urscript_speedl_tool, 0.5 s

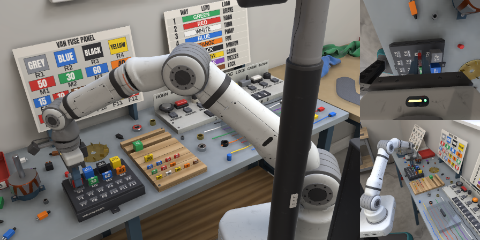R -335 653 793, 1 100 -1, -52 1 85, 8. Camera 725, -3 50 86, 100 5 0

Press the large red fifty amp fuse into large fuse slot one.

speedl(in_tool([0.001, 0.000, 0.052, 0.00, 0.00, 0.00]), a=5)
rq_move(255)
